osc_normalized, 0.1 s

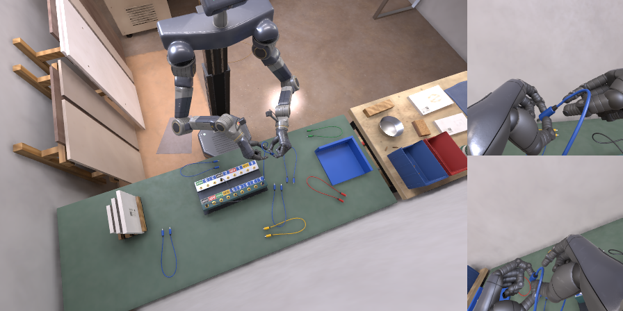R 588 31 1196, 29 85 -44, 94 -33 -3, 14, tips 15 26 124, 16 68 125, 6 43 74, -10 40 66, -22 39 60. L 610 67 1161, 49 -66 -56, -83 -17 -53, 1, tips 19 -35 106, 19 -56 107, 6 -45 63, -10 -43 56, -22 -42 51. Base. Camera 875 -243 2131, -32 13 -94, 34 94 1

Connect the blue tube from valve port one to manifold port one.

[0.010, 0.026, -0.016, -0.011, 0.000, -0.013, 0.70, 0.000, 0.000, 0.000, 0.000, 0.000, 0.000, 0.000, 0.000, 0.000, 0.000, 0.000, 0.000, 0.000, 0.000, 0.000, 0.000, 0.000, 0.000, 0.000, 0.000, 0.000, 1.00, 0.000, 0.000, 0.000, 0.000, 0.000, 0.000, 0.000, 0.000, 0.000, 0.000, 0.000, 0.000, 0.000, 0.000, 0.000, 0.000, 0.000, 0.000]
